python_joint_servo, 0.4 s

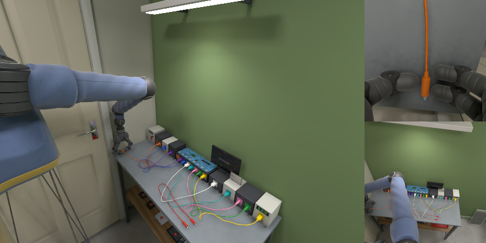R joints 80 -9 -121 77 -59 -4 3, 644 249 2, 0 0 -100, -100 9 0, 18, tips 0 -21 158, 15 20 160, -15 20 160. Torso joints 892. Base. Camera 37 -882 814, 69 60 -41, 66 -75 1
arm.servo_j([1.394, -0.152, -2.110, 1.351, -1.031, -0.067, 0.049])
arm.gripper.move(0.018)
arm.move_thumb(0.000, -0.021, 0.158)
arm.move_index(0.015, 0.020, 0.160)
arm.move_middle(-0.015, 0.020, 0.160)
torso.move(0.892)
base.move(0.000, 0.000, 0.000)

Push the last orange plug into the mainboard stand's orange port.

arm.servo_j([1.390, -0.150, -2.107, 1.350, -1.033, -0.072, 0.046])
arm.gripper.move(0.008)
arm.move_thumb(0.000, -0.016, 0.158)
arm.move_index(0.015, 0.014, 0.160)
arm.move_middle(-0.015, 0.013, 0.160)
torso.move(0.890)
